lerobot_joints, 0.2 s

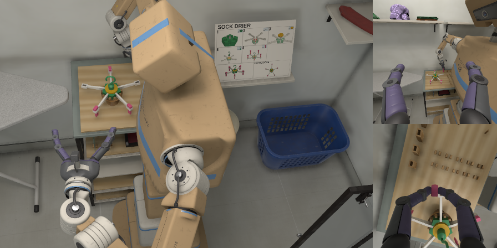R joints 10 96 -65 114 -54 -14 3, 46 -548 175, -30 -8 -95, -24 97 -1, 8, tips 0 -13 145, 0 12 146. L joints 61 67 -33 127 -28 45 -168, 275 126 672, -12 -99 -7, -99 12 6, 126, tips 0 75 146, 0 -74 147. Torso joints 727. Base. Camera 203 727 1567, -18 -54 -82, -98 19 9
{"right_j1.pos": 9.8, "right_j2.pos": 96.1, "right_j3.pos": -65.3, "right_j4.pos": 113.6, "right_j5.pos": -54.1, "right_j6.pos": -13.7, "right_j7.pos": 2.8, "right_grip.pos": 7, "right_thumb_x.pos": 0.0, "right_thumb_y.pos": -13.4, "right_thumb_z.pos": 145.5, "right_index_x.pos": 0.0, "right_index_y.pos": 11.7, "right_index_z.pos": 146.1, "left_j1.pos": 61.4, "left_j2.pos": 67.0, "left_j3.pos": -32.9, "left_j4.pos": 127.1, "left_j5.pos": -28.0, "left_j6.pos": 44.8, "left_j7.pos": -168.4, "left_grip.pos": 100, "left_thumb_x.pos": 0.0, "left_thumb_y.pos": 74.6, "left_thumb_z.pos": 146.0, "left_index_x.pos": 0.0, "left_index_y.pos": -74.1, "left_index_z.pos": 146.5, "t1.pos": 726.5, "forward.pos": 0.0, "left.pos": 0.0, "turn_left.pos": 0.0}

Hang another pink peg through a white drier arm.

{"right_j1.pos": 11.8, "right_j2.pos": 92.4, "right_j3.pos": -61.7, "right_j4.pos": 116.8, "right_j5.pos": -61.5, "right_j6.pos": -17.2, "right_j7.pos": 6.5, "right_grip.pos": 0, "right_thumb_x.pos": 0.0, "right_thumb_y.pos": -1.6, "right_thumb_z.pos": 140.8, "right_index_x.pos": 0.0, "right_index_y.pos": -6.0, "right_index_z.pos": 138.2, "left_j1.pos": 61.4, "left_j2.pos": 67.1, "left_j3.pos": -32.9, "left_j4.pos": 127.1, "left_j5.pos": -28.0, "left_j6.pos": 44.8, "left_j7.pos": -168.4, "left_grip.pos": 100, "left_thumb_x.pos": 0.0, "left_thumb_y.pos": 74.6, "left_thumb_z.pos": 146.0, "left_index_x.pos": 0.0, "left_index_y.pos": -74.1, "left_index_z.pos": 146.5, "t1.pos": 726.5, "forward.pos": 0.0, "left.pos": 0.0, "turn_left.pos": 0.0}
